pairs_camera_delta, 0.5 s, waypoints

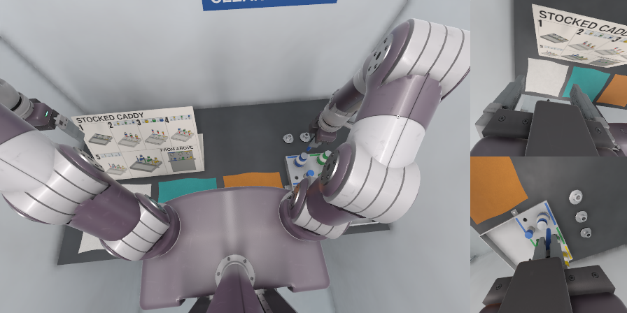R 286 -52 738, 0 40 92, 16 -91 39, 11. L -500 -55 585, 0 41 91, 100 -9 4, 94. Base. Head -6 66. Camera 854, 0 -41 -91

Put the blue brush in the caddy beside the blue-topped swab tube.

R: position x=-27 y=+82 z=-2 rotation rx=-0.5 ry=-0.2 rz=+0.7 grip=-11 | L: position x=+0 y=+1 z=+0 rotation rx=+0.1 ry=+0.0 rz=+0.0
